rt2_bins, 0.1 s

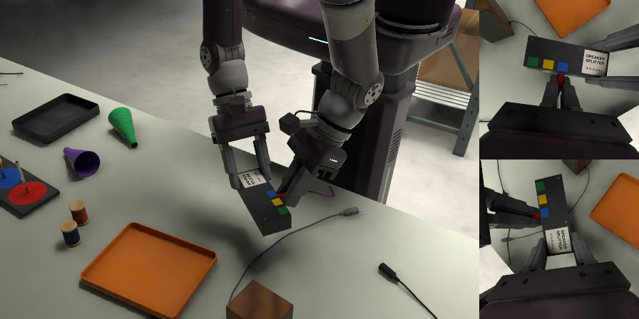R 349 92 112, 19 49 -85, 90 -43 -5, 49. L 333 167 105, 44 -19 -88, -44 -90 -2, 12. Camera 831 551 644, -57 -57 -59, -71 71 -1

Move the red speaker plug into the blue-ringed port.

0 128 128 128 128 128 128 148 128 128 128 128 128 128 178
